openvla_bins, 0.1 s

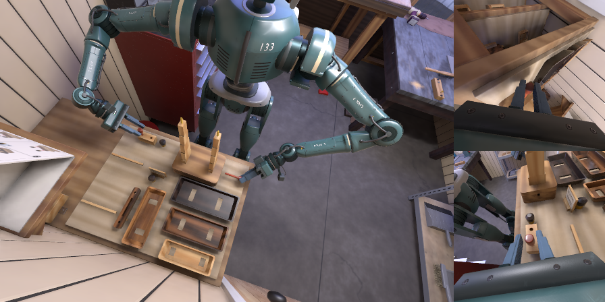R -349 -85 819, 68 46 57, -22 87 -44, 28. L 64 112 830, -83 51 22, -10 25 -96, 16. Base. Camera 828, 12 -42 -90

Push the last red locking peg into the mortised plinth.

128 128 128 128 128 128 1 128 128 128 128 128 128 0 128 128 128
